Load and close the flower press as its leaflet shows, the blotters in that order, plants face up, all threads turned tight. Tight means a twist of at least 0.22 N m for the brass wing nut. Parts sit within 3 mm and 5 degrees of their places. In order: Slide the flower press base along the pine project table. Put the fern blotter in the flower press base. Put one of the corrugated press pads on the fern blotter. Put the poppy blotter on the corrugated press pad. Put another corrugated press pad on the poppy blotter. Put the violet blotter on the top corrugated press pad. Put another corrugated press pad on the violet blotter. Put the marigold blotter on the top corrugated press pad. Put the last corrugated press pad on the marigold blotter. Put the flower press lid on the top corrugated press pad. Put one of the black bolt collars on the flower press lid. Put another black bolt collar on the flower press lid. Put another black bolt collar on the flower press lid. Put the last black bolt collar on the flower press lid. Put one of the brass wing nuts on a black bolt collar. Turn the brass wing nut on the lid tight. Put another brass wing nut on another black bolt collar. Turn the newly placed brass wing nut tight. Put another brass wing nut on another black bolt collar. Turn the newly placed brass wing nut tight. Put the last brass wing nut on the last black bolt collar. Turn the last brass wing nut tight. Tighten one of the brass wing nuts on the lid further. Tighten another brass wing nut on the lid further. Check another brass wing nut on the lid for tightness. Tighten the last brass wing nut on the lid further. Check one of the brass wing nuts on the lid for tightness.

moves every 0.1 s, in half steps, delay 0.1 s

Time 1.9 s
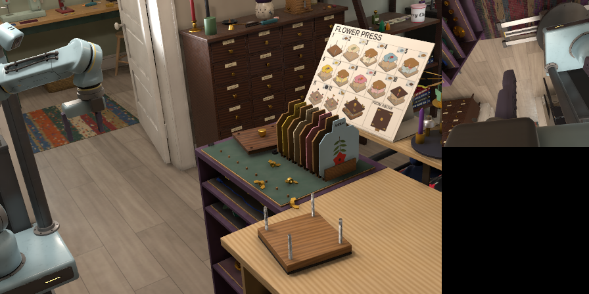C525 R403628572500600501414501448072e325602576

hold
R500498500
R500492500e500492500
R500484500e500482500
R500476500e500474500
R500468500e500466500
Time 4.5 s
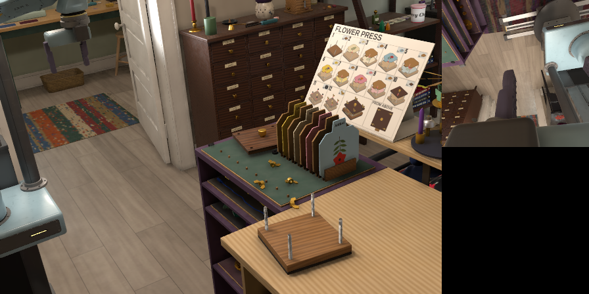C525 R403580572500600501414501449072e325554576

R500462500e500460500
R500460500e500460500
R500460500e500460500
R500458500e500460500
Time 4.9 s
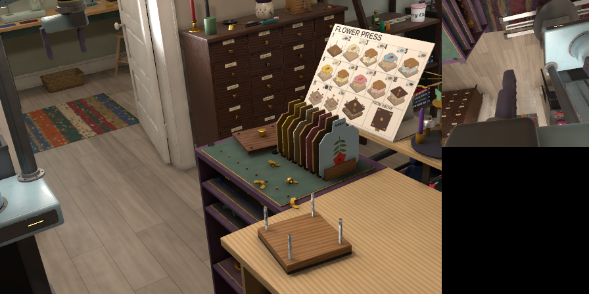C525 R403572572500600501414501449072e325548576

R500460500e500460500
R500462500e500460500
R500462500e500460500
R500458500e500460500
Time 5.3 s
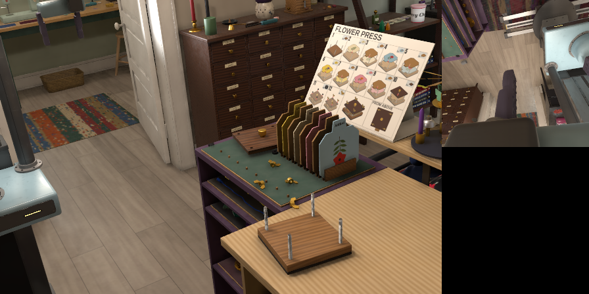C525 R403563572500600501414501449072e325539576

R500460500e500460500
R500468500e498460500
R500476500e496462500
R500484500e498474500
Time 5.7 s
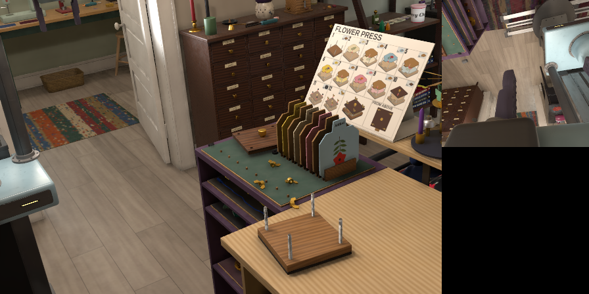C525 R403555572500600501414501449072e325530576

R500492500e500490500
hold
hold
hold
hold
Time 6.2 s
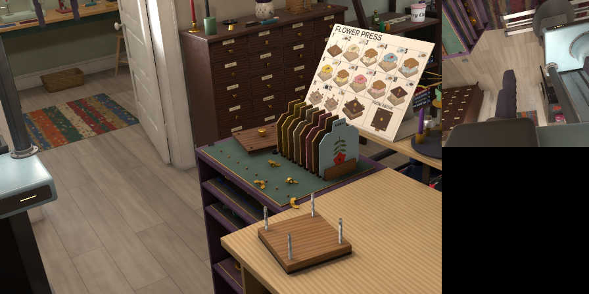C525 R403553572500600501414501449072e325527576

B500504504
B500512512
B501523522
B502533531
B502542540
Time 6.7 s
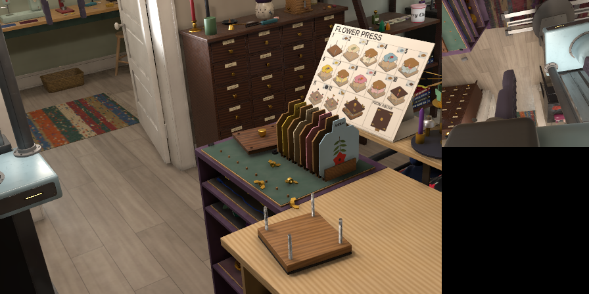C525 R407553578501600501416501446072e330527579

B504550548
B507557554
B509561557
B512565561
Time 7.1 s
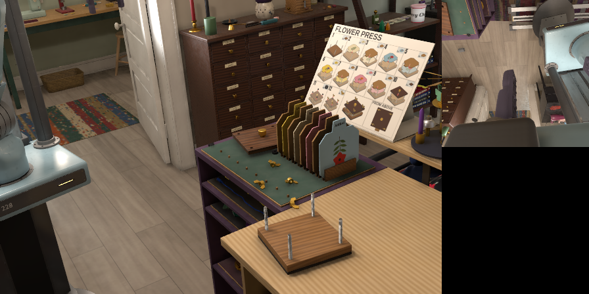C525 R431553609500600501426501433072e358527601

B516565562
B520565563
B522561561
B522555557
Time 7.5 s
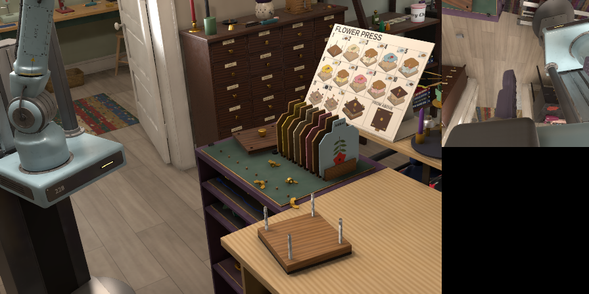C525 R453553642500600501438500421072e379527618

B522550552
R500500500 B522543546
B520535538
B516526530
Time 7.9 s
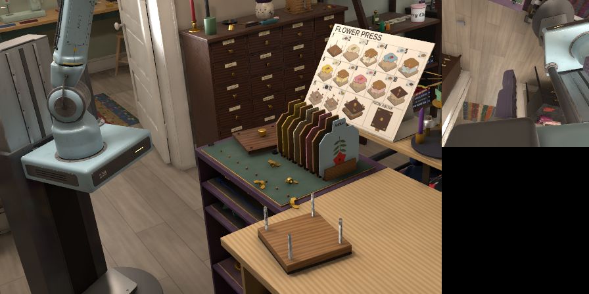C525 R470553674500600500452500412072e401527638

B511518521
B506509511
hold
hold
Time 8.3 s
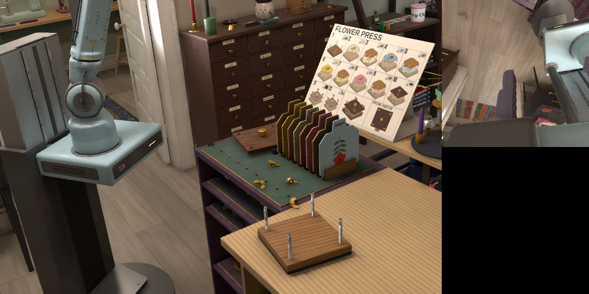C525 R476553686500600500458500409072e409527646

hold
hold
hold
R514506491500504500468
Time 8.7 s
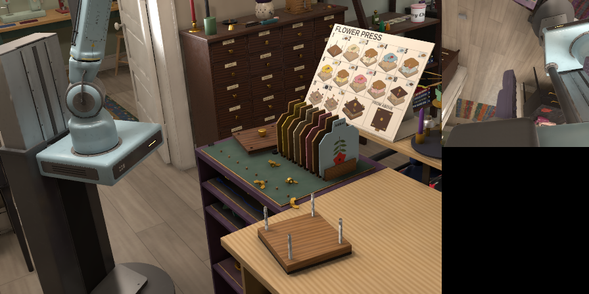C525 R476553686500600501458501409072e409527645

R529514480502508500500
R554528463502516502500
R573538448502522502500
R583546438504526502500
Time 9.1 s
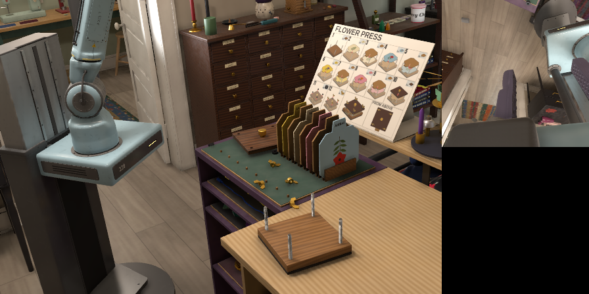C525 R482556681500600501452501412053e413528645

R582550430504526502500
R578552424502528502500
R576556420502528502500
R570556416502528502500
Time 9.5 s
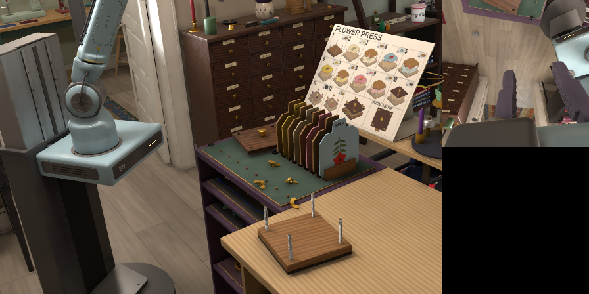C525 R500567667498600504435502424040e425533641

R567558410502528502500
R563560409502528500500
R559562407502528500500
R551562403500528500500
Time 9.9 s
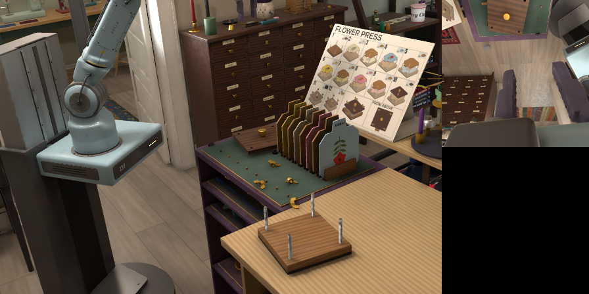C525 R515580648498600506421502439040e436540634

R547564401500528500500
R541564400500528500500
R536568394500528500500
R530568394500528500500
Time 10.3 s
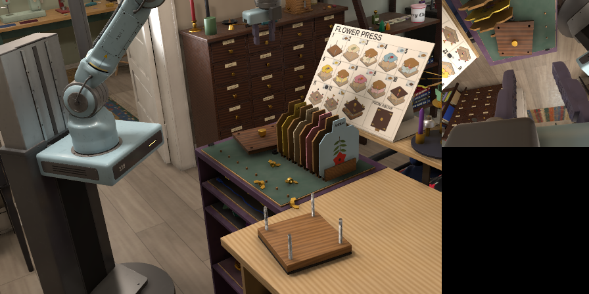C525 R527596623499600507408502460040e447549623

R524568393500528500500
R520572391500528500500
R514572391498528500500
R506574390498528500500e519544441
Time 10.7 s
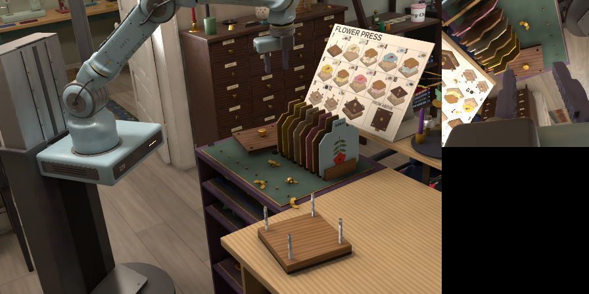C525 R531609602500600508403502477040e451556615

R502572392498528500500e515544439
R494574390498528500500
R490578388498528500500
R482576389498528500500
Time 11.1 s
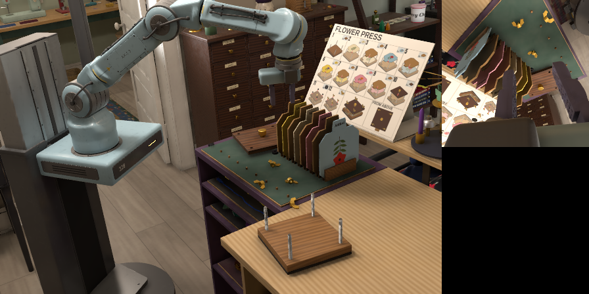C525 R532625578501600506400501499040e455566602

R476576393496528500500
R472576395496526500500
R466576396496526500500
R458580394496528502500
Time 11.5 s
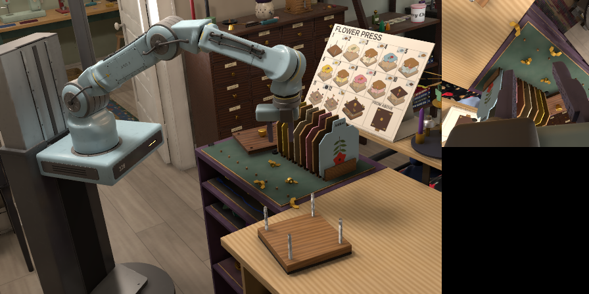C525 R527642555501600504402501519040e456577591

R455578400496528502500
R453572410496524500500
R456562422496520500500
R467542446498516500500
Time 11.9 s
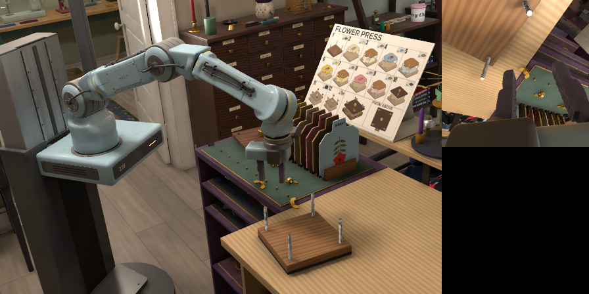C525 R518659533501600501408500539040e454587579

R482526471498510500500
R491512488
R496504496
hold
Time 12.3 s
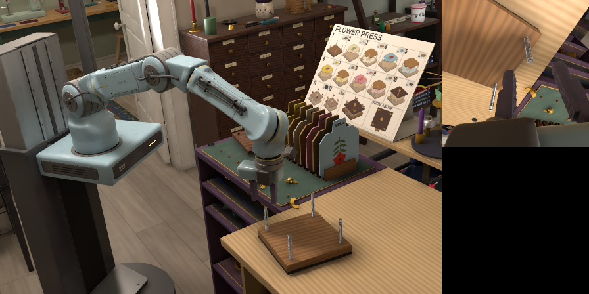C525 R513666525501600500411501546040e452592575

hold
hold
hold
R496516500
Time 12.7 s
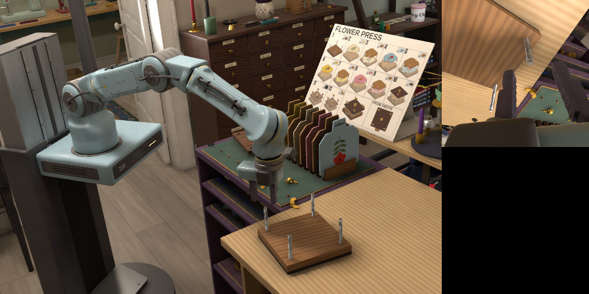C525 R513666525501600500411501546040e452591575

R492536502
R488552505
R488556505
R490552503
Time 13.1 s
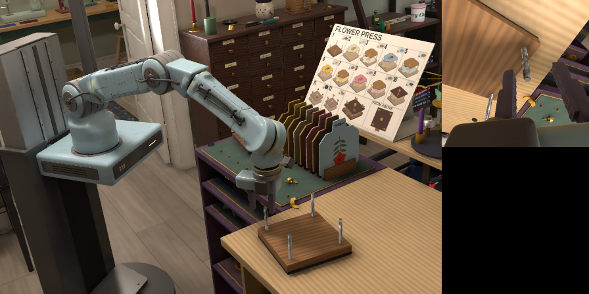C525 R511674525501600500411501546040e452593574

R494542502
R494530504
R496516502
R498506500
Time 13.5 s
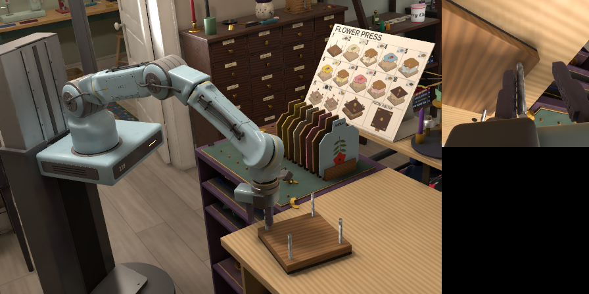C525 R510682526501600500411501546040e453596573

R500502500
hold
hold
R500500500500500502460
hold
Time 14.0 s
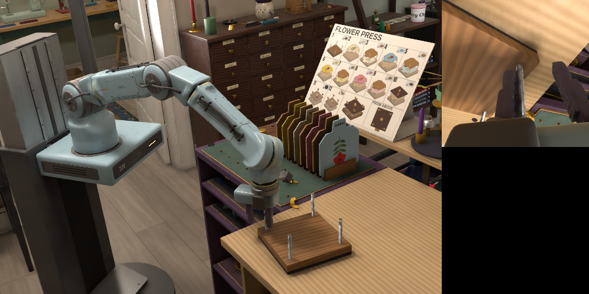C525 R510683526500600500411501546040e453596573

hold
hold
hold
hold
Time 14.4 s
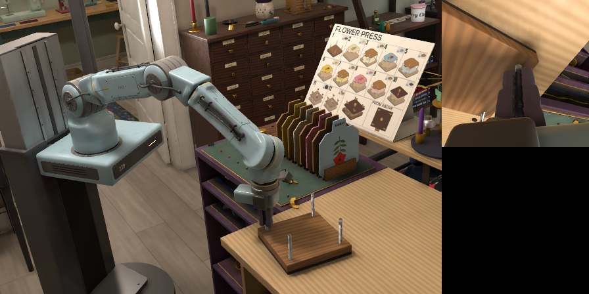C525 R509683526500600500411500546007e453597573

hold
hold
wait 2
R498500502e494496496
R492500508
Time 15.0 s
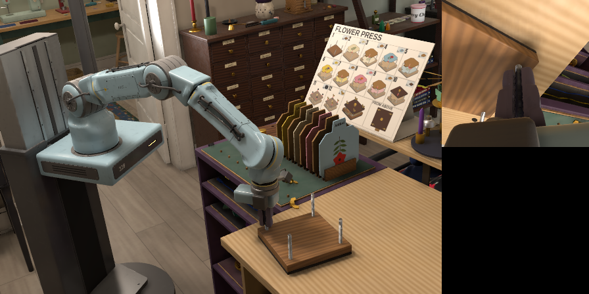C525 R509683526500600500411500546007e453596573

R481500517500498500500
R471500526
R460500532500494500500
R448500535502490500500
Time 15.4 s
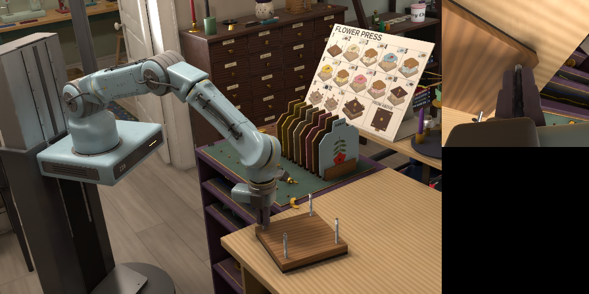C525 R507683528500600499411500545007e452592574

R440500531502484500500
R433498526502476500500
R431498514500468500500
R430498502500462500500
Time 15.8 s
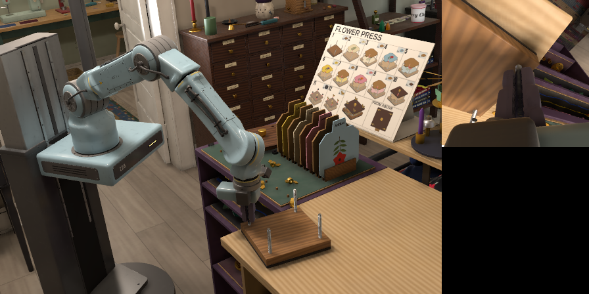C525 R497683534500600500406500534007e446582574

R431496490500460502500
R435496479500462502500
R439496475502466500500
R448494473500474500500
